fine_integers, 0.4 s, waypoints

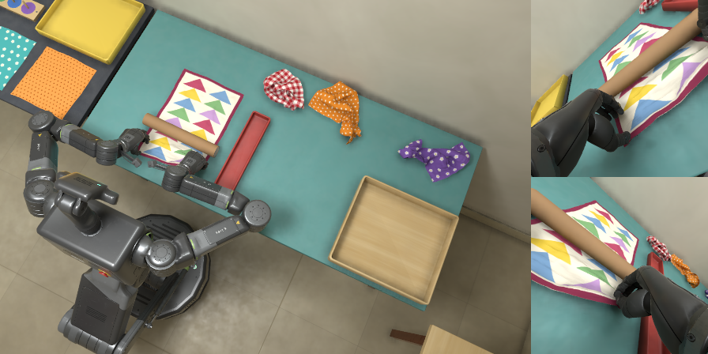R 411 -106 40, 3 0 -100, 100 -1 3, 0, tips 16 54 118, 20 58 125, 3 56 124, -12 54 122, -27 55 109. L 398 117 31, 4 0 -100, -100 1 -4, 35, tips 15 -22 124, 21 -72 125, 4 -72 125, -12 -73 121, -28 -75 110. Base. Camera 71 -559 1626, 25 11 -96, 43 -90 1
41141,-10574,4016,22184,22023,335,0,1557,5354,11778,1957,5822,12471,342,5571,12386,-1244,5374,12162,-2720,5540,10924,39759,11661,3149,-21871,22193,-419,3491,1481,-2214,12436,2101,-7208,12546,408,-7203,12543,-1228,-7254,12145,-2805,-7467,10955,0,0,0

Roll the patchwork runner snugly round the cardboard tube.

41147,-10575,4006,22183,22022,338,0,1925,6828,10945,2003,4200,11805,407,4972,12072,-1245,5366,12164,-2708,5538,10925,39372,11642,2282,-21870,22198,-416,4609,1490,-1625,12451,2092,-7766,12551,410,-7742,12557,-1225,-7799,12141,-2797,-7980,10937,14,13,-1
